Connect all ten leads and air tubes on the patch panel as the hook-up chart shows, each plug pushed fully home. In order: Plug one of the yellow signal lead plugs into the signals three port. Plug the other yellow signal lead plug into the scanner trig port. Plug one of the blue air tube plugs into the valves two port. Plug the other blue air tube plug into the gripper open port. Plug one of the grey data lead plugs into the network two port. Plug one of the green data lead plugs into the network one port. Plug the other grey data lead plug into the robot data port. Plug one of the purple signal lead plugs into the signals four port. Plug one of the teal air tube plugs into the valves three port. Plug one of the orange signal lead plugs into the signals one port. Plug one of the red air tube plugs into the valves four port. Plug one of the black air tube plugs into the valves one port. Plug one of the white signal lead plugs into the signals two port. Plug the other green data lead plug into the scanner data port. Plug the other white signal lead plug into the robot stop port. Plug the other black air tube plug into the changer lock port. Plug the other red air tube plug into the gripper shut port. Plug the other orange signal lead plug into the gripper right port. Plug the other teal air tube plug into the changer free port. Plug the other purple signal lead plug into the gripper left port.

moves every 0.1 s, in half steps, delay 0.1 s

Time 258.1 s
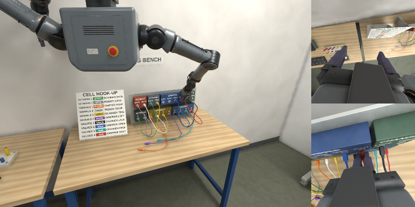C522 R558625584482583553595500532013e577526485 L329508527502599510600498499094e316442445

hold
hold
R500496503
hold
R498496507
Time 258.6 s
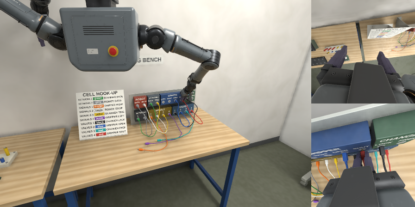C522 R558625584481581556595500532013e577526484 L328508527502599510600498500094e316442445

R495496512
R494498521
R491496526
R491496526500502500500
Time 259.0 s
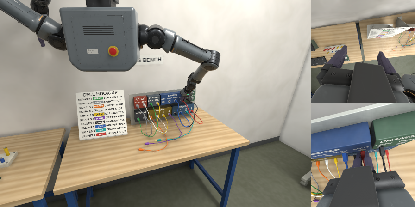C522 R558625585481581555595500532013e577526484 L329508527502599510600498499094e316442445

R494496521497502500500
R494496518499500498500
hold
hold
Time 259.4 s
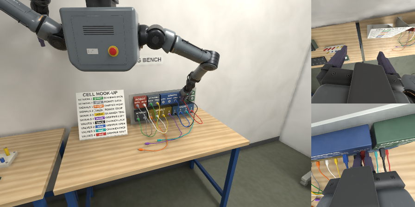C522 R558625586482583553595500532013e576527486 L329508527502599510600498499094e316442445

R498498507507500502500
R502498496511500504500
R502498493
hold
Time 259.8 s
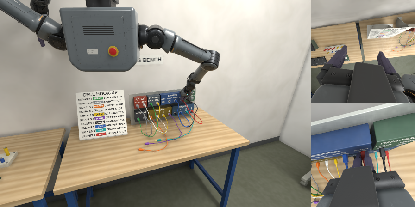C522 R558625586481580557595500532013e577527484 L328508527502599510600498500094e316442445

hold
R496498508
R493498519
R491498521497500500500
